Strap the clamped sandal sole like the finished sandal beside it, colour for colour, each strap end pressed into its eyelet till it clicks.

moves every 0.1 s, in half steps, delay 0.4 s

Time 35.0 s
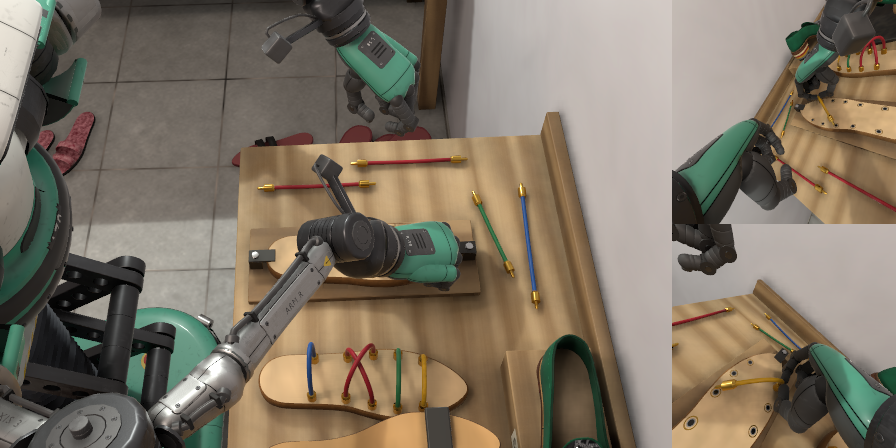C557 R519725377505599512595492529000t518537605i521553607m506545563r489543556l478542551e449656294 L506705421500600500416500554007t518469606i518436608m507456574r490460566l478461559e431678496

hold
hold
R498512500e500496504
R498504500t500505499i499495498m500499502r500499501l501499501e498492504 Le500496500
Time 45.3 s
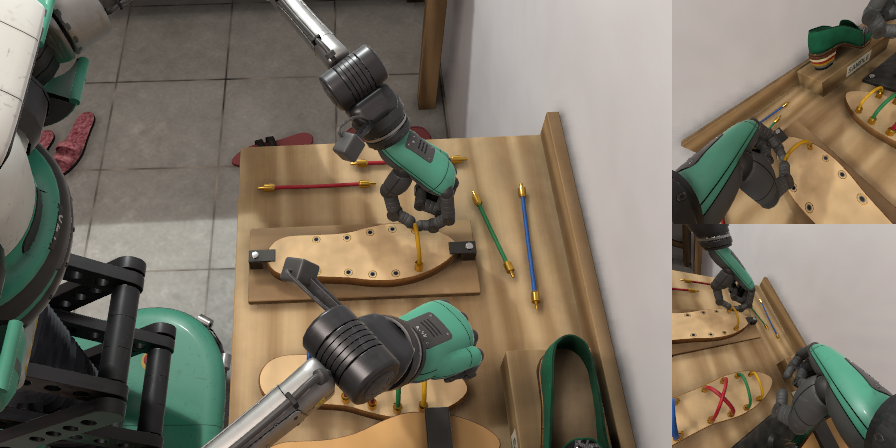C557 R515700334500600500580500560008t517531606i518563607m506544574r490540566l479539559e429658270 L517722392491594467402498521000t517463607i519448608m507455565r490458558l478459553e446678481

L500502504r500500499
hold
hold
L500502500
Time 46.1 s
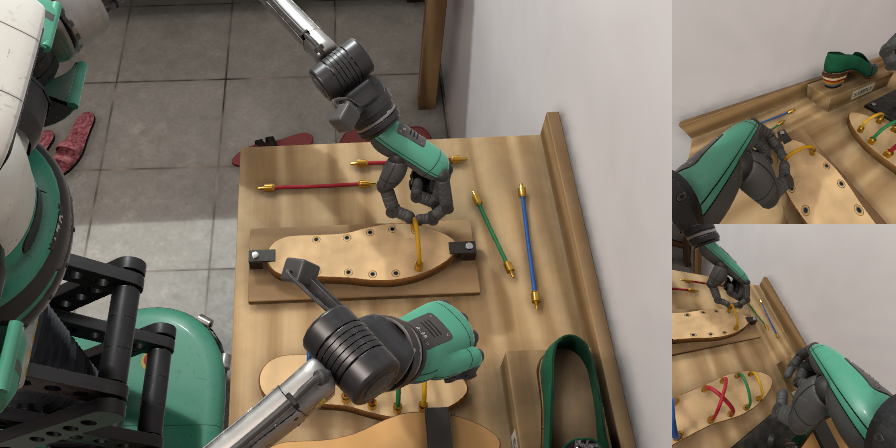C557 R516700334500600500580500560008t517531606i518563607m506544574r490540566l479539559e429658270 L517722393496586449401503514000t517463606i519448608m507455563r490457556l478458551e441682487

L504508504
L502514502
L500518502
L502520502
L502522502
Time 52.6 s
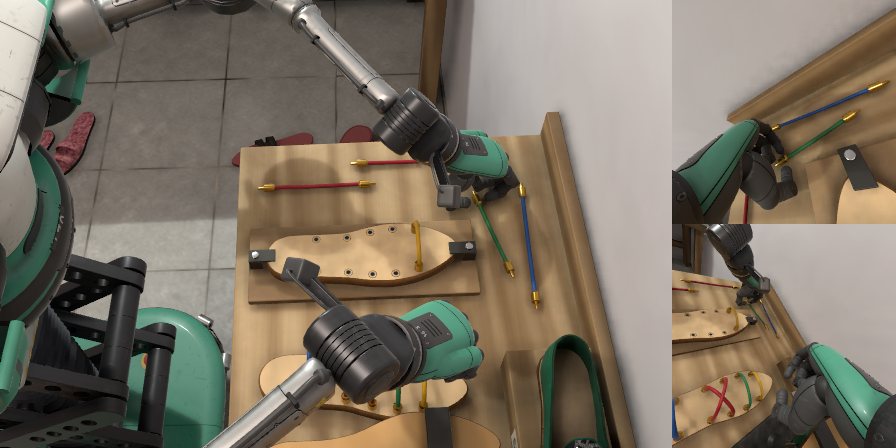C557 R516700334500600500580500560008t517531606i518563607m506544574r490540566l479539559e429659270 L539734410500600500404500471006t518468607i518438608m506457574r490460566l479461560e456676464

Lt500497500i499500500
Lt500500499i500501499r500500499
Lt501498498i501503498m500500497r500500497l500500498
L500502500
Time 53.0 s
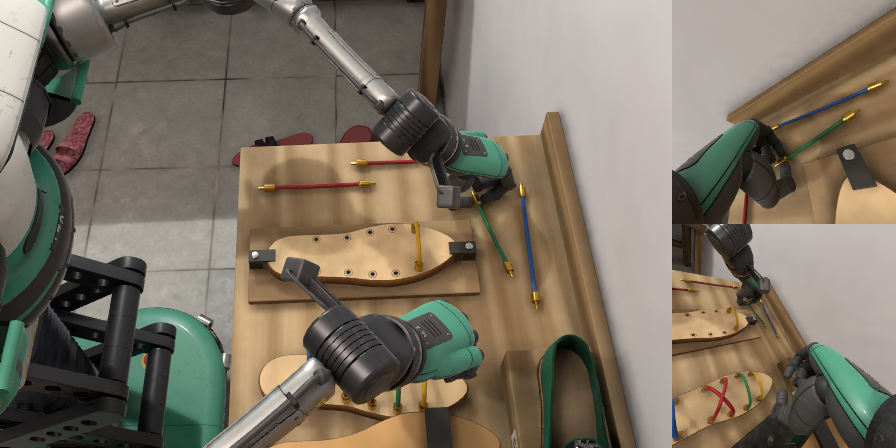C557 R516700334500600500580500560008t517531606i518563607m506544574r490540566l479539559e429659270 L539734410500600500404500471002t518466607i518443608m506457574r490460566l479461560e456676464

Lt500497499i500504499m500500497r500500497l501500497
Lt500497499m500500497r500500497
Lm500500497r500500497l501499497
Lt500496499m500500497r500500497
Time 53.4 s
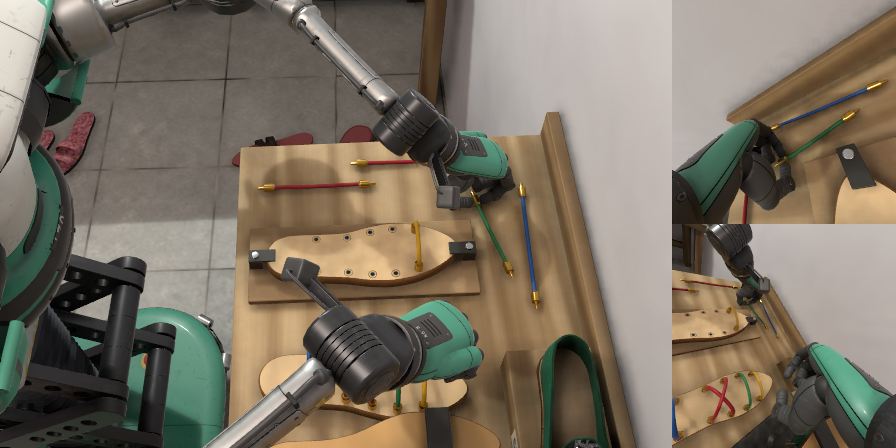C557 R516700334500600500580500560008t517531606i518563607m506544574r490540566l479539559e429659270 L539734410500600500404500471001t518466606i519443607m506456572r490460564l479461558e456676464

Li501504499m500500497r500500497l500500498
Lt500496498m500500497r500499498l500499498
hold
L500498500
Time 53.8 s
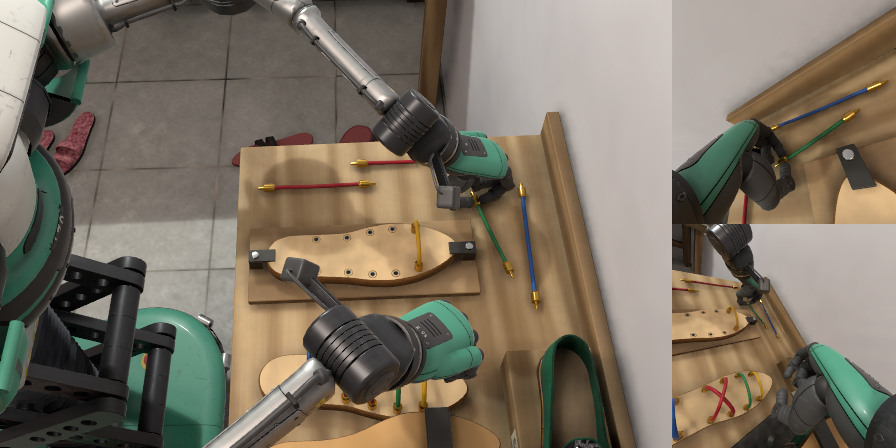C557 R516700334500600500580500560008t517531606i518563607m506544574r490540566l479539559e429659270 L539734410500600500404500471000t518465606i519444607m506456568r490460560l479460554e456676464

L500490500m500499499r499499499l500499499
L500470496496502500500
L502448492494502498500
L504422486490502498500
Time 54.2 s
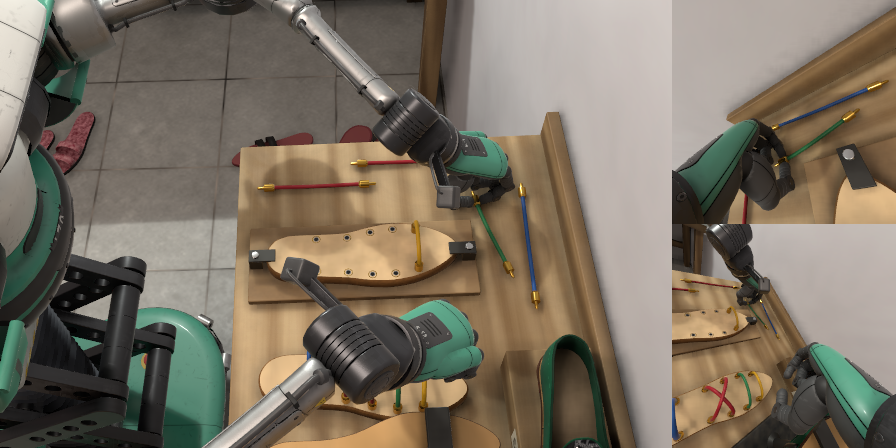C557 R516700334500600500580500560008t517531606i518563607m506544574r490540566l479539559e429659270 L539734410500600500404500471000t517465606i519444608m506456565r490459559l479459553e456676464

L506406482486504498500e494470502
L506390478482504496500e492464502
L504384476480504496500e492464500
R498500506500502500500 L496390476476506496500e490468506
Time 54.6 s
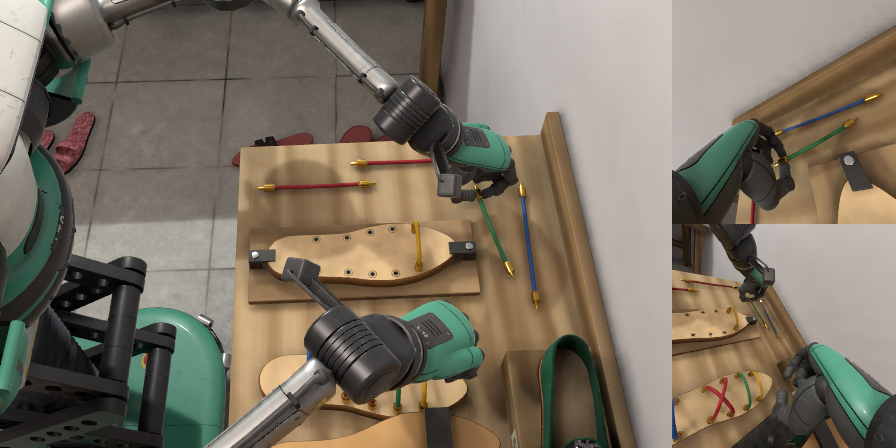C557 R516700334500600500580500560008t517531606i518563607m506544574r490540566l479539559e429659270 L539725408501600496404500472001t517465606i519444608m506455565r490459558l478459552e455673464

R496502512500506498500 L482406476474508496500
R496502524500510498500 L460430480468508494500
R494506534502514496500 L438452482464508494500
R492510548502520496500 L418476483458510494500
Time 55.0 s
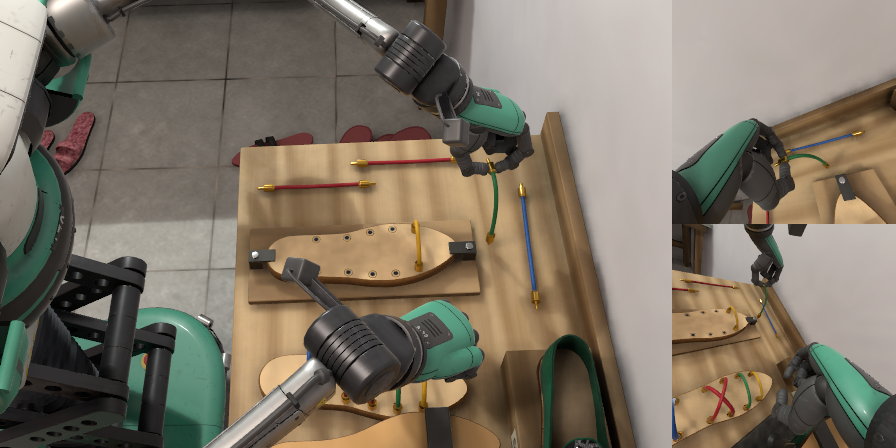C557 R516701334500600500580500560008t517531606i518563607m506544574r490540566l479539559e429659270 L540703403503598482403499476001t517465606i519444608m506455565r490459558l478459552e454666465

R490510554502524494500 L406492481456512492500
R490510558502526494500e512472526 L400504483456512494500e439538584
R490510558502526494500e514468530 L406512483458512494500e439536574
R490512558502526494500 L422522485464510496500t501497499i500504497r500499499
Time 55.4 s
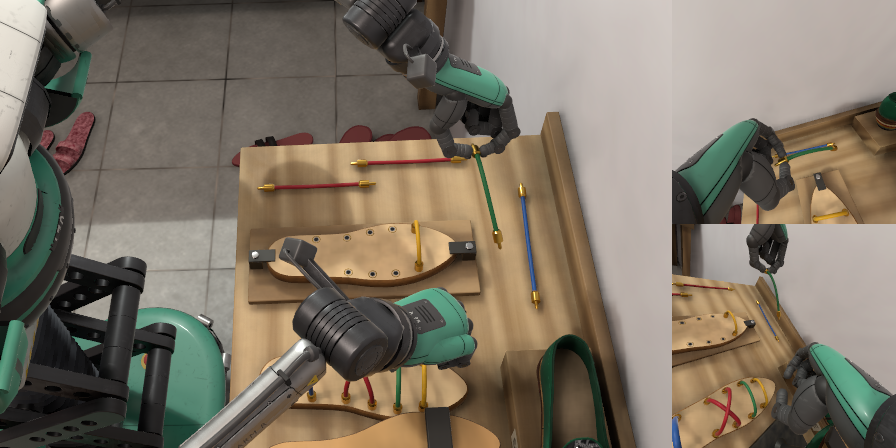C557 R515702341502600501585498552008t517531606i518563607m506544574r490540566l479539559e430657271 L530692398506591459402498482001t517465606i519444608m506455565r490459558l478459552e448667476

R490512558502526494500 L442534490472508498500
R490512558502526494500 L466540494484504498500
R490512556502526494500 L482540496492502500500
R492510550504522494500e522476546 L492532498
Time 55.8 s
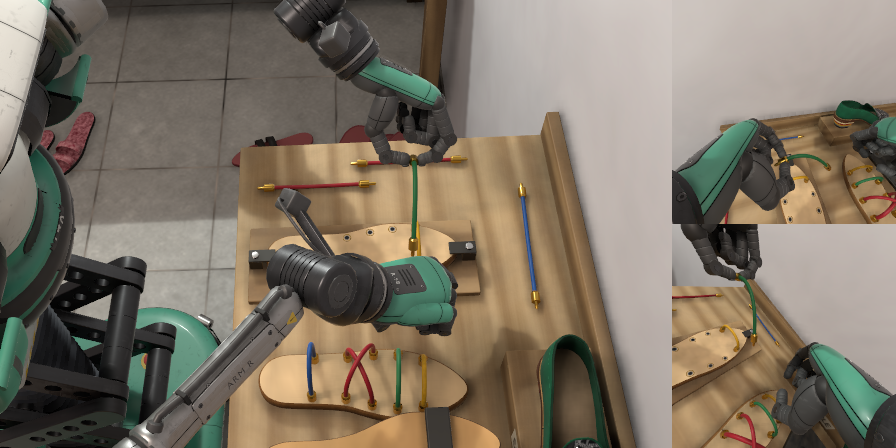C557 R513704353506600501593494536008t517531606i518563607m506544574r490540566l479539559e433651277 L512693393507576435401500489001t517465606i519444608m506455565r490458558l478459552e437675491

R494508542502518496500 L498522500
R494504530502514496500
R496502518 L500504500
R498502508500504500500
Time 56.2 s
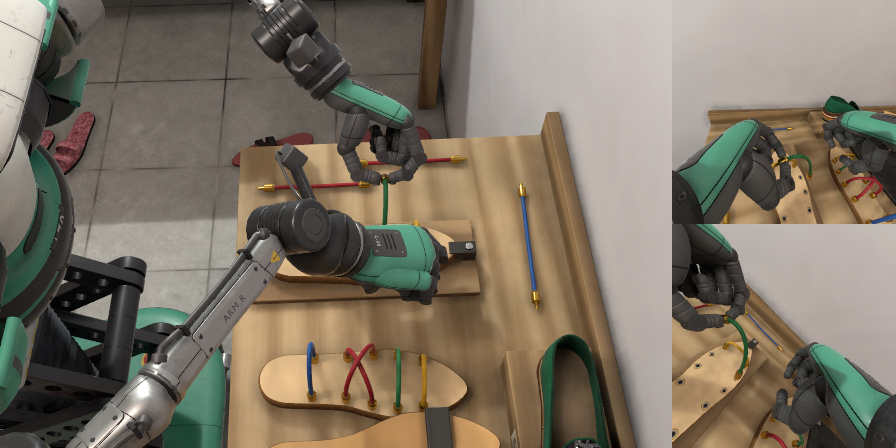C557 R511706364510600501598490520008t517531606i518563607m506544574r490540566l479539559e438646286 L507701392506571430400500491001t518466606i519444607m506455565r490458557l478459552e433679495

R500500502
hold
hold
hold
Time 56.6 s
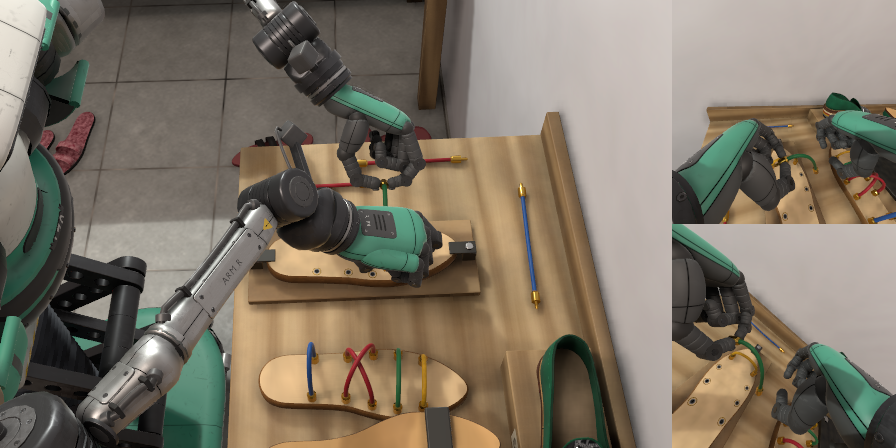C557 R510707369511599501599489513008t517531606i518563607m506544574r490540566l479539559e440644291 L507702392506571430400500491001t518466606i519444607m506455565r490458557l478459552e433680495

hold
hold
R494502502500504500500
R490506506502510500500
